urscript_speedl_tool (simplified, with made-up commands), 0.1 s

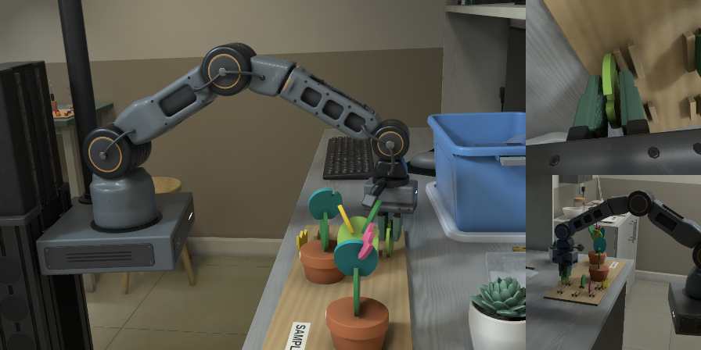R 231 438 1071, 0 100 0, -92 0 38, 15. Base. Camera 498, -1 28 96, 100 5 0

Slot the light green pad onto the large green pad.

speedl(in_tool([0.000, 0.000, 0.000, 0.00, 0.00, 0.00]), a=5)
rq_move(255)
set_base([0.000, 0.000, 0.00])
